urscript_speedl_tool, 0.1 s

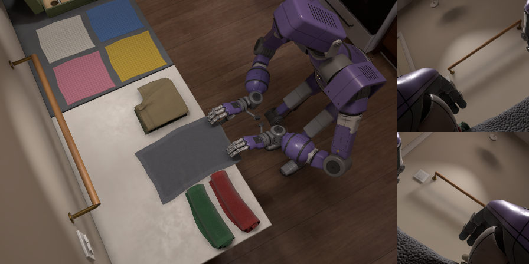R 69 1594 819, -77 46 -44, -40 -89 -21, 52, tips 15 14 124, 21 81 125, 4 81 125, -13 81 122. L 141 1594 678, -81 46 -38, 41 89 21, 53, tips 15 -13 124, 21 -81 125, 4 -81 126, -12 -81 121. Base. Camera 2415, 0 90 44, 100 0 0

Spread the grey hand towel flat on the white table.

speedl(in_tool([0.005, -0.006, -0.021, 0.06, 0.01, 0.02]), a=5) # right
rq_move(139) # right
set_thumb([0.000, 0.000, 0.000]) # right
set_index([0.000, -0.012, 0.000]) # right
set_middle([0.000, -0.013, 0.000]) # right
set_ring([0.000, -0.013, 0.000]) # right
speedl(in_tool([0.003, 0.007, -0.023, 0.00, 0.00, 0.00]), a=5) # left
rq_move(137) # left
set_thumb([0.000, 0.000, 0.000]) # left
set_index([0.000, 0.012, 0.000]) # left
set_middle([0.000, 0.012, 0.000]) # left
set_ring([0.000, 0.012, 0.000]) # left
set_base([0.000, 0.000, 0.00])
